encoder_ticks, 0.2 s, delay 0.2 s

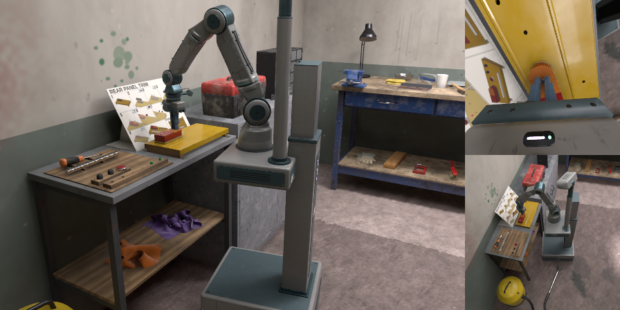R joints -22 18 -31 125 14 41 100, 447 -31 940, -1 0 -100, -88 47 1, 8. Torso joints 504. Base. Camera -361 1606 1433, 29 -90 -33, -95 -31 0
1796,2249,1701,3471,2205,2512,3188,8,504,0,0,2048

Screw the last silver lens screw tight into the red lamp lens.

1711,2267,1603,3472,2260,2519,3596,0,504,0,0,2048
